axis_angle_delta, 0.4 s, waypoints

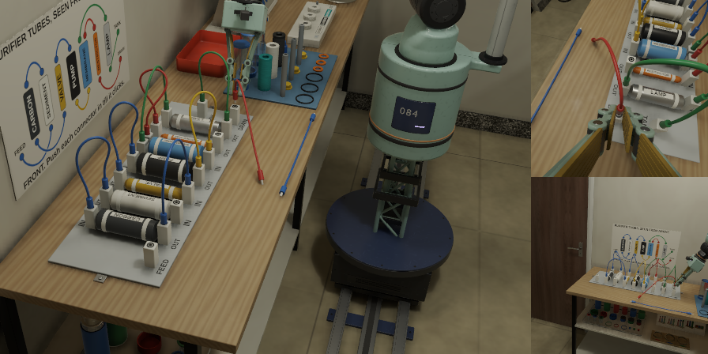R 393 -517 121, 48 5 -88, 11 -99 0, 13. Base. Camera 2062 -25 1075, -79 -18 -59, -26 96 5

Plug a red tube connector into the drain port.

position: 0.0 0.0 0.0; gripper: 0.0
base: 0.0 0.0 0.0
